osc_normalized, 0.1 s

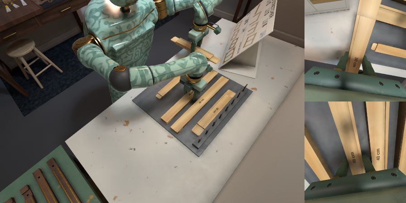R 588 -7 22, 1 -1 -100, 100 1 0, 40. L 452 199 102, -1 0 -100, 1 -100 0, 40. Base. Camera 835 -447 688, -44 36 -82, 70 71 -7

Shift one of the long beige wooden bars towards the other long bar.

[0.000, 0.000, 0.000, 0.000, 0.000, 0.000, 0.46, 0.000, 0.000, 0.000, 0.000, 0.000, 0.000, 0.47, 0.000, 0.000, 0.000]
